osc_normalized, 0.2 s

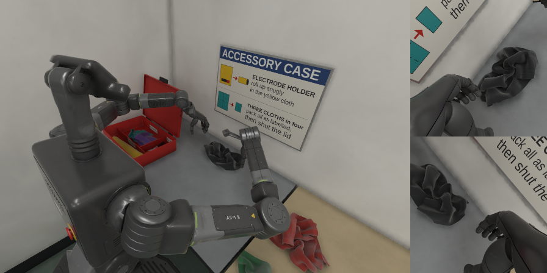R 593 -150 952, -5 -1 -100, 96 27 -5, 59, tips 15 10 125, 21 84 125, 4 84 125, -13 84 121, -28 87 109. L 612 170 962, -5 2 -100, -91 42 6, 60, tips 15 -9 124, 21 -84 125, 4 -84 125, -12 -84 122, -28 -87 109. Base. Camera -92 -469 1559, 64 54 -55, 67 -74 5

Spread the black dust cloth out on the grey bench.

[0.001, 0.001, 0.006, 0.000, 0.000, 0.000, -0.24, 0.000, 0.000, 0.000, 0.000, 0.000, 0.000, 0.000, 0.000, 0.000, 0.000, 0.000, 0.000, 0.000, 0.000, 0.000, 0.000, 0.000, 0.000, 0.000, 0.000, 0.000, -0.24, 0.000, 0.000, 0.000, 0.000, 0.000, 0.000, 0.000, 0.000, 0.000, 0.000, 0.000, 0.000, 0.000, 0.000, 0.000, 0.000, 0.000, 0.000]
